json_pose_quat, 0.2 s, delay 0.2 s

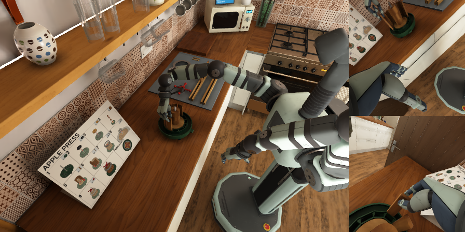R 586 -207 164, -27 20 -94, 53 85 3, 1, tips 13 29 104, 13 47 106, 6 38 52, -9 36 47. L 304 54 161, -40 5 -92, -80 47 37, 81, tips 13 10 103, 18 -89 104, 3 -89 105, -11 -90 102. Base. Camera 609 457 941, -5 -66 -75, -100 9 -1
{"right": {"position": [0.586, -0.207, 0.164], "rotation": [0.158, -0.268, -0.949, -0.058], "gripper": 0.001, "thumb": [0.013, 0.029, 0.104], "index": [0.013, 0.047, 0.106], "middle": [0.006, 0.038, 0.052], "ring": [-0.009, 0.036, 0.047]}, "left": {"position": [0.304, 0.054, 0.161], "rotation": [0.160, 0.500, -0.842, -0.127], "gripper": 0.081, "thumb": [0.013, 0.010, 0.103], "index": [0.018, -0.089, 0.104], "middle": [0.003, -0.089, 0.105], "ring": [-0.011, -0.090, 0.102]}, "base": [0.000, 0.000, 0.000]}

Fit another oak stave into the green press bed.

{"right": {"position": [0.585, -0.216, 0.160], "rotation": [0.146, -0.254, -0.954, -0.068], "gripper": 0.000, "thumb": [0.014, 0.040, 0.101], "index": [0.015, 0.038, 0.103]}}
